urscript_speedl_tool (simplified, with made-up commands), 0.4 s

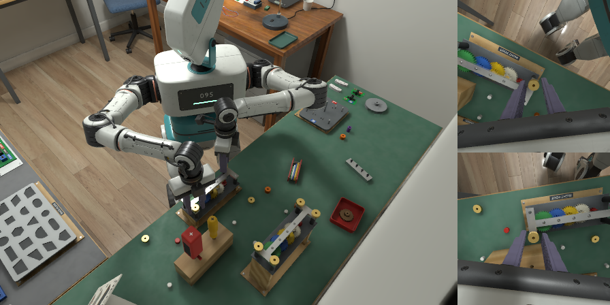R -92 917 555, 0 100 0, 87 0 49, 35. L 1 916 731, 0 100 0, 15 0 99, 35. Base. Camera 1029, 1 76 65, 100 -2 0

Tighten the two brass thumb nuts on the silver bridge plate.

right: speedl(in_tool([0.000, 0.001, 0.000, 0.01, -0.01, -2.25]), a=5)
right: rq_move(186)
left: speedl(in_tool([0.000, 0.000, 0.000, 0.01, -0.01, -2.23]), a=5)
left: rq_move(185)
set_base([0.000, 0.000, 0.000])
